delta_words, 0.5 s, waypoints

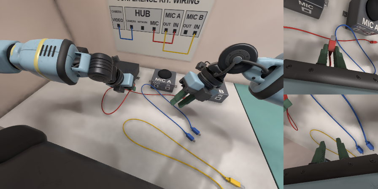R 136 319 239, -48 87 -2, 87 49 5, 30. L -51 365 365, 38 83 41, 92 -26 -30, 16. Base. Camera 440, 0 75 66, 100 0 0

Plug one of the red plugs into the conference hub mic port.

R right 21 down 4 near 32 tipaway 1 ccw 12 tipright 10 L left 52 down 36 away 49 tipaway 4 ccw 1 tipleft 15 close 16 B500500500
